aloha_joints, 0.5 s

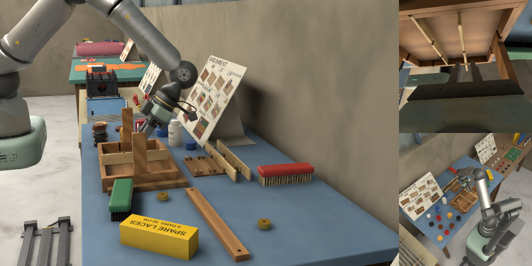R joints 31 41 8 95 -19 79 -14, 411 -237 96, -59 0 -81, 0 -100 0, 22. Torso joints 518. Base. Camera 289 -1325 441, 25 93 -28, 96 -26 0
[0.540, 0.723, 0.136, 1.655, -0.330, 1.378, -0.245, 0.20, 0.518, 0.000, 0.000, 0.000]

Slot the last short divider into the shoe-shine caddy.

[0.537, 0.746, 0.132, 1.659, -0.333, 1.350, -0.238, 0.20, 0.518, 0.000, 0.000, 0.000]
